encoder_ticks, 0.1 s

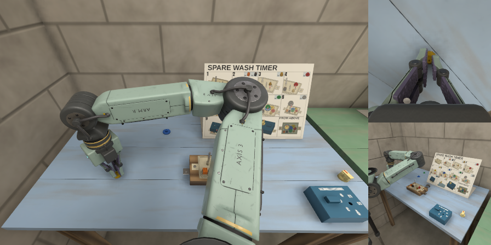R joints 4 108 -81 123 -70 88 51, 418 339 26, 0 0 -100, -93 36 0, 7. Torso joints 559. Base. Camera 235 29 478, 71 26 -65, 35 -94 0
2096,3276,1128,3446,1253,3046,2627,7,559,0,0,2048

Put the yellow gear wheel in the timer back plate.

2117,3294,1172,3439,1290,3073,2606,5,560,0,0,2048
